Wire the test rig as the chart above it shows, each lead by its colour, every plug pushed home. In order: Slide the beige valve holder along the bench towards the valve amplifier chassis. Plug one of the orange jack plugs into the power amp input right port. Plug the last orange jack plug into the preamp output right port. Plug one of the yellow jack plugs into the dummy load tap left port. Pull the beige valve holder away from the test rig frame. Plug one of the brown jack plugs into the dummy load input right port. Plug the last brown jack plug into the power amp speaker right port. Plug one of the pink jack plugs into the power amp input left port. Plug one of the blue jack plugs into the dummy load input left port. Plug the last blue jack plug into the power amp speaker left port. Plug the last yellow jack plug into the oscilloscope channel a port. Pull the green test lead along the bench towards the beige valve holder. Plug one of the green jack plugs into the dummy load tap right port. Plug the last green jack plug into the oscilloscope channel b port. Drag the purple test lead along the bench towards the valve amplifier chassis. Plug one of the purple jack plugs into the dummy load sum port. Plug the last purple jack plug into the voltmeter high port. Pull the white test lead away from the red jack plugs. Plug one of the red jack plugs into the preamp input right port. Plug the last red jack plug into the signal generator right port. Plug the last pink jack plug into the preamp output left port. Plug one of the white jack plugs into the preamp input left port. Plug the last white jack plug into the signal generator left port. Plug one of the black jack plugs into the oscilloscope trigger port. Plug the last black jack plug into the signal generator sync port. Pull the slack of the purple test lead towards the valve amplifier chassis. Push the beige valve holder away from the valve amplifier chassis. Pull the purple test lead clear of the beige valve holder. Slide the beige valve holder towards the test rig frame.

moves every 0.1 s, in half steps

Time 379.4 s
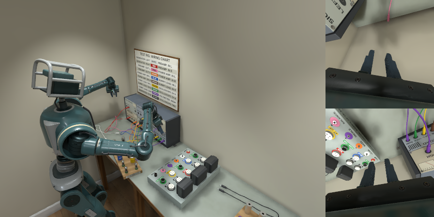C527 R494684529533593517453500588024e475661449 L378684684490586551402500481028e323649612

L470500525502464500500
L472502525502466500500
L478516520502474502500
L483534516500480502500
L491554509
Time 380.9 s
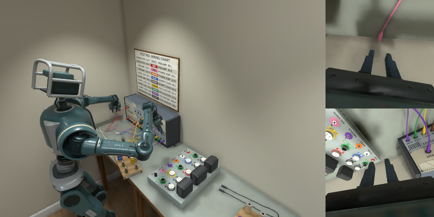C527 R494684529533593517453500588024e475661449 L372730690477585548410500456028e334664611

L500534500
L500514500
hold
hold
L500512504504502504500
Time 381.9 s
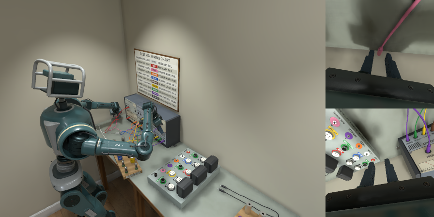C527 R494684529533593517453500588024e475661449 L372744692476579556408500461028e339671609

L500522502
L500516500
L500508500
hold
hold
L500506500498500500472
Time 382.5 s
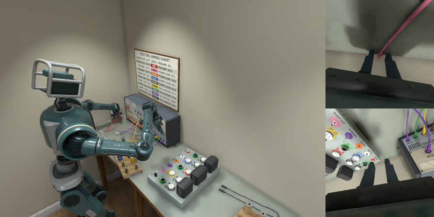C527 R494684529533593517453500588024e475661449 L372746692476578557408500461028e341673608

hold
hold
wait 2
L502506500
hold
hold
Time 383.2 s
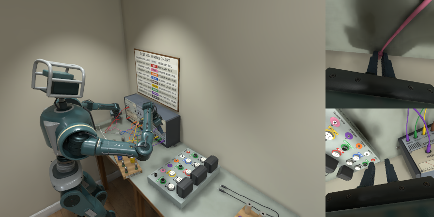C527 R494684529533593517453500588024e475661449 L372746692476579557408499461011e341673608

L503494492500504498500
L506480483500508498500
L502460476500512500500e445466509
L501450468500520500500e430452508
L497456464500528500500
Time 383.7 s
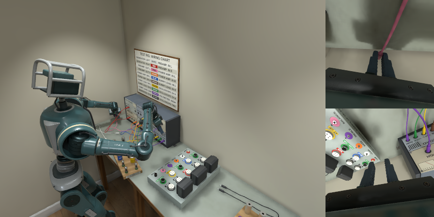C527 R495684529533593517453500588024e475661449 L373739687482579559404500471011e329666610

L493466463500532500500
L489472463500534502500
L489474465500536502500
L489476465500536500500
L489476465500534500500
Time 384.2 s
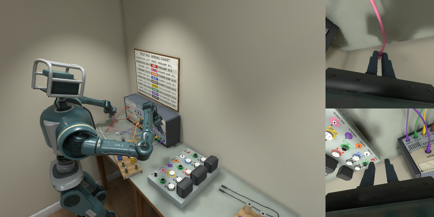C527 R494684529533593517453500588024e475661449 L370731676502578562400500503011e311653608

L491476463498534500500
L492474461498536500500
L496472458500536500500
L498472452500536500500
L501472450500536500500
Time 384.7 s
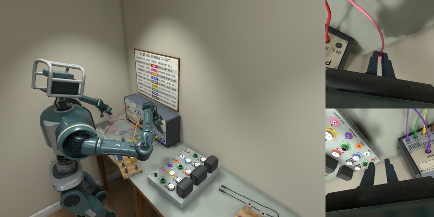C527 R494684529533593517453500588024e475661449 L368724665522579557407500536011e300639603

L503472447500536500500
L503474447500534502500
L507474447500534500500
L519478442500530500500
L532486439500526500500
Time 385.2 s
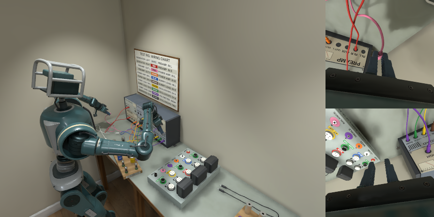C527 R494684529533593517453500588024e475661449 L370717649539579548423500564011e294627598

L548494437500522500500
L562502436498518500500
L571508445498514500500
L575514461500510500500
L579524481
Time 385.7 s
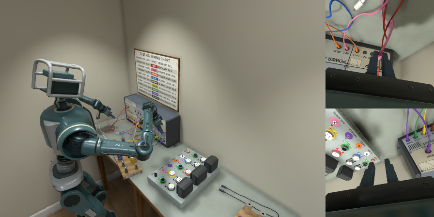C527 R494684529533593517453500588024e475661449 L387717634546579540434500575011e298634602

L582530496500502502500
L575526507504500504500
L564520514509500505500
L548510520513500507500
L538504523517500510500
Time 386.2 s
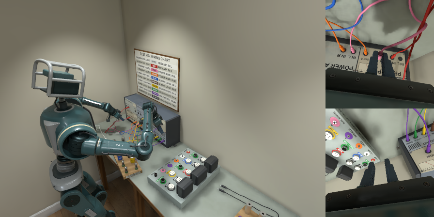C527 R494684529533593517453500588024e475661449 L406723636543578545435493576011e311654608

L534506523517500510500
L530512523515500509500e539530506
L526522522511500505500
L524530520506500501500
L520536518
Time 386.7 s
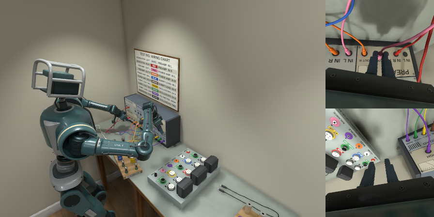C527 R494684529533593517453500588024e475661449 L414728642538575554436479574011e321663609

L518536516
L513530513
L509520507
hold
hold
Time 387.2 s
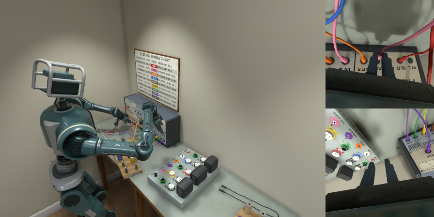C527 R494684529533593517453500588024e475661449 L418735645539575554436479574011e325668609

hold
hold
L502500502498500504500
L506500503497500506500
L511498507495500507500
L513498509494498505500
